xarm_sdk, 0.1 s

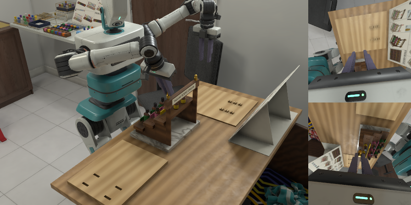R 504 -114 295, -4 46 -89, -100 -8 0, 14. L 413 290 281, 0 0 -100, 100 8 0, 32. Base. Camera 1242 -1005 922, -58 64 -51, 75 66 -3
right.set_servo_cartesian([504.0, -113.8, 295.4, 180.0, 27.4, -85.3])
right.set_gripper_position(91)
left.set_servo_cartesian([413.3, 290.4, 281.3, 180.0, -0.2, 94.8])
left.set_gripper_position(213)
base.move(0.0, 0.0, 0.0)

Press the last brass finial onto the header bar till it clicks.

right.set_servo_cartesian([504.7, -114.4, 290.4, 180.0, 27.4, -85.3])
right.set_gripper_position(0)
left.set_servo_cartesian([413.2, 290.4, 281.4, 180.0, -0.1, 94.8])
